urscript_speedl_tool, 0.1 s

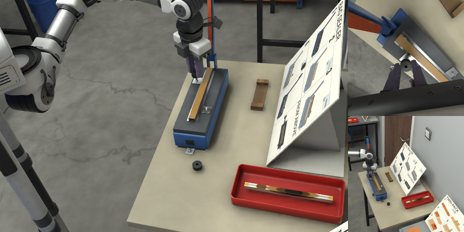R -49 829 1048, -1 100 0, 64 1 -77, 25. Base. Camera 941, -9 69 72, 99 14 0

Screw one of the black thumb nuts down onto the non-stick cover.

speedl(in_tool([0.000, 0.002, 0.023, 0.00, 0.00, 0.00]), a=5)
rq_move(218)
set_base([0.000, 0.000, 0.00])
